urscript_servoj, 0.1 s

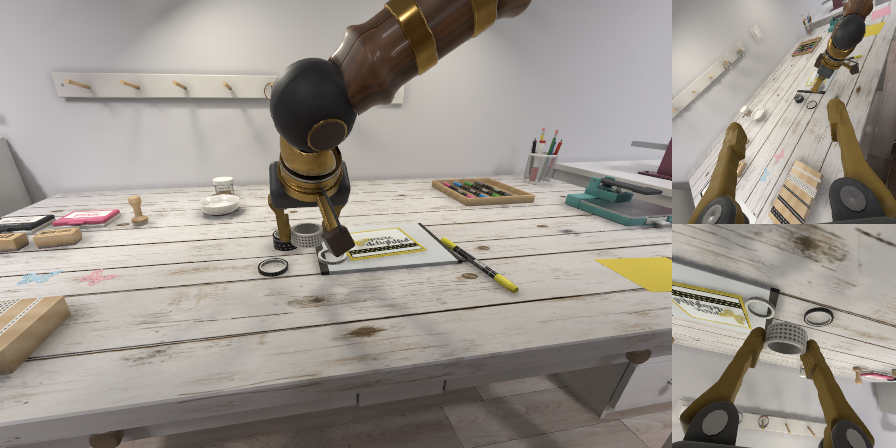R joints 107 11 53 96 57 55 -77, 571 -39 82, 62 1 -78, -1 100 0, 46. L joints 144 102 47 136 -77 -31 152, 414 263 294, 68 -67 -29, -73 -63 -24, 100. Torso joints 330. Camera 179 -15 250, 91 -15 -38, -17 -99 0
servoj([1.8598, 0.1919, 0.9311, 1.6821, 0.9966, 0.9626, -1.3441]) # right
rq_move(138) # right
servoj([2.5072, 1.7852, 0.8210, 2.3785, -1.3505, -0.5414, 2.6575]) # left
rq_move(0) # left
set_torso([0.330])

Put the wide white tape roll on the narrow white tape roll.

servoj([1.8250, 0.2416, 0.8987, 1.5966, 0.9915, 0.8711, -1.4352]) # right
rq_move(142) # right
servoj([2.5071, 1.7860, 0.8214, 2.3786, -1.3498, -0.5426, 2.6564]) # left
